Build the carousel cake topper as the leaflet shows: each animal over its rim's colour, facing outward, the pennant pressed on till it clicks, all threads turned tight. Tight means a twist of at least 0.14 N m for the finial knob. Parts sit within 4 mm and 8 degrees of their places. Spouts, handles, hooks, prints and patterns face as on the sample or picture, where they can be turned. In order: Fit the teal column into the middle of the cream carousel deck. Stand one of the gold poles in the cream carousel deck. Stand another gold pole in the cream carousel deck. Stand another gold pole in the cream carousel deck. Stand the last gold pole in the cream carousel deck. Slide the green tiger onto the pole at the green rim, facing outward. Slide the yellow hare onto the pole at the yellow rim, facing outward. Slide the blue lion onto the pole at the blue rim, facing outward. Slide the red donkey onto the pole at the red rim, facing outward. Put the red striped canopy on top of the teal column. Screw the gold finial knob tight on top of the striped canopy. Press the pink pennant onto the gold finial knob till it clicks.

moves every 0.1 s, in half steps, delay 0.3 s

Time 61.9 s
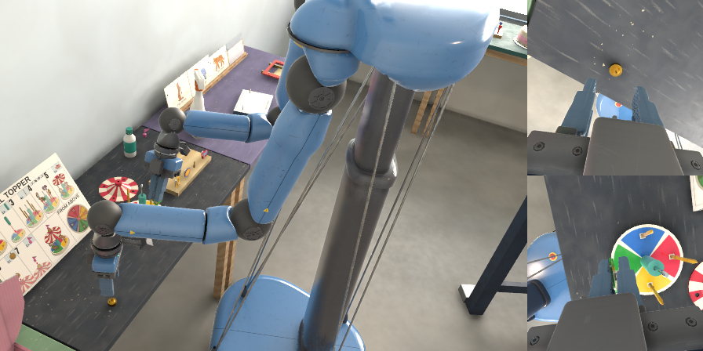C539 R452760534484592463408500540010e539711576 L436767461498600503501497600046e517709468

R492540504499502497500
R497540501
R500534500
R503526499
R503518499500500500510
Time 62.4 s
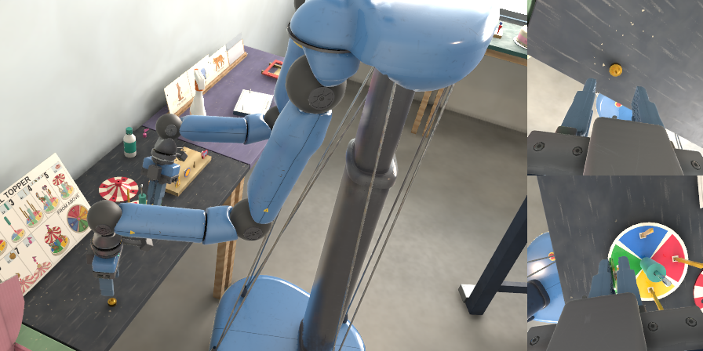C539 R451768535486591462408503540010e537711575 L436767461498600503501497600046e517709468

R502510501500500500503
hold
R500500500
hold
hold
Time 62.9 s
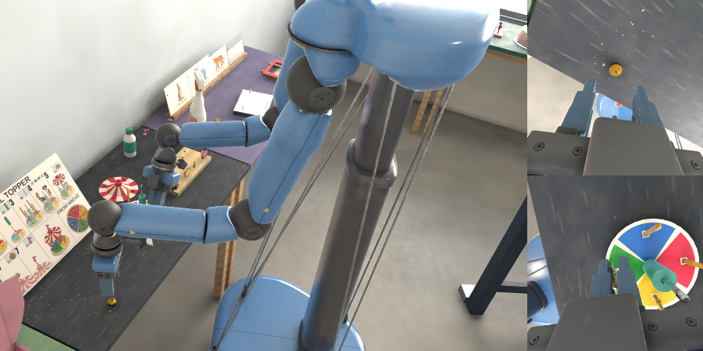C539 R451774535486591462408503540020e537711575 L436767461498600503501497600046e517709468

hold
hold
hold
R502494501
R503486499
R503480499
